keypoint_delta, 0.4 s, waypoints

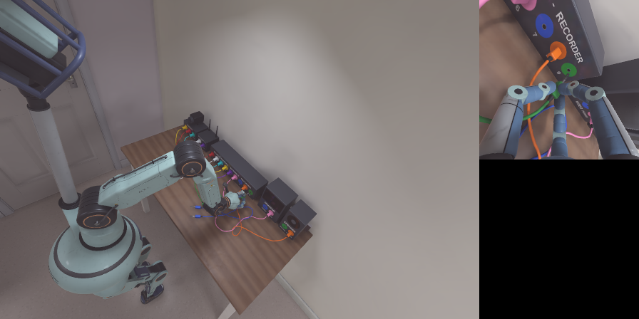R 205 1030 684, 65 48 59, 76 -44 -48, 7, tips 0 -14 145, 7 3 143, -12 7 145. Base. Camera 1889, 13 72 68, 98 -18 0

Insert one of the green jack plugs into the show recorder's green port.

R511491511498514487488521495t499516492i500500500m514483487 B500500500
